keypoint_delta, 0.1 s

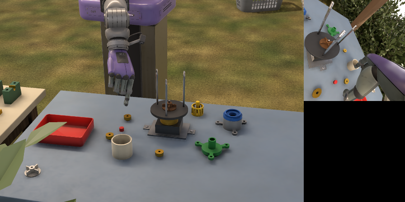R -101 636 1233, -19 98 -3, 33 3 -94, 42, tips 15 6 122, 16 90 122, 6 36 86, -9 31 79, -18 32 70. Base. Camera 1561, -1 47 88, 100 2 0

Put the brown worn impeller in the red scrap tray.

R527448500503501488493499510t499508500i499490501m500500500r500500499l500500501 B500500500
